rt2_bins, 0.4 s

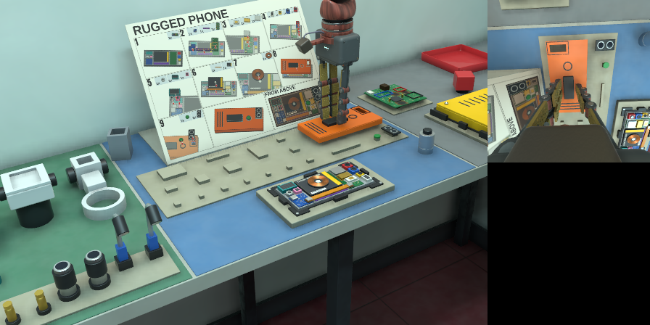R 594 216 46, 0 0 -100, -99 -12 0, 31. Camera -375 778 545, 83 -29 -48, -36 -93 -6

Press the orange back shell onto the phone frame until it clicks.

0 128 128 126 128 128 128 196
